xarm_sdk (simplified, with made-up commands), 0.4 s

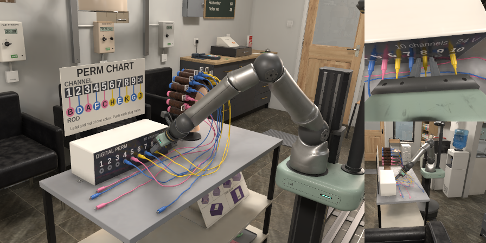R 402 -523 862, 0 -71 -71, -100 0 0, 22. Base. Camera 1343 374 1429, -74 -59 -32, -64 77 4
arm.set_servo_cartesian([402.0, -522.8, 862.5, 179.9, -45.1, -89.7])
arm.set_gripper_position(167)
base.move(0.0, 0.0, 0.0)

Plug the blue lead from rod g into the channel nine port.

arm.set_servo_cartesian([402.1, -517.9, 867.5, 179.9, -45.1, -89.9])
arm.set_gripper_position(205)
